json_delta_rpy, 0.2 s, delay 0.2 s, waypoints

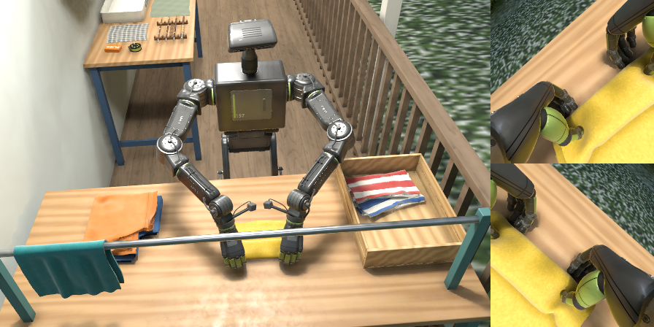R 615 -82 820, -23 10 -97, 96 20 -20, 33, tips 16 20 125, 21 68 126, 4 69 125, -12 69 121, -28 70 109. L 613 72 820, -21 -10 -97, -96 20 19, 32, tips 15 -21 125, 21 -67 126, 4 -69 126, -13 -67 122, -28 -71 109. Base. Camera 1586 -81 2119, -75 2 -66, 6 100 -3

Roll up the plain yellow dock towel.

{"right": {"position": {"x": -2.5, "y": -1.1, "z": -5.6}, "rotation": {"roll": -0.1, "pitch": 4.1, "yaw": 0.1}, "grip": 0.26, "thumb": {"thumb_x": -0.7, "thumb_y": 1.0, "thumb_z": 0.1}, "index": {"index_x": 0.3, "index_y": -10.8, "index_z": -0.9}, "middle": {"middle_x": 0.0, "middle_y": -7.5, "middle_z": -0.2}, "ring": {"ring_x": 0.0, "ring_y": -7.3, "ring_z": 0.0}, "little": {"little_x": 0.9, "little_y": -7.8, "little_z": 0.0}}, "left": {"position": {"x": -3.9, "y": 2.2, "z": -6.0}, "rotation": {"roll": 0.2, "pitch": 2.4, "yaw": 0.0}, "grip": 0.24, "thumb": {"thumb_x": 0.1, "thumb_y": -0.9, "thumb_z": -0.3}, "index": {"index_x": 0.0, "index_y": 9.0, "index_z": 0.1}, "middle": {"middle_x": 0.0, "middle_y": 8.7, "middle_z": 0.0}, "ring": {"ring_x": 0.0, "ring_y": 8.7, "ring_z": -0.3}, "little": {"little_x": -0.1, "little_y": 7.7, "little_z": 0.0}}, "base": {"forward": 0.4, "left": 0.0, "turn_left": 0.0}}
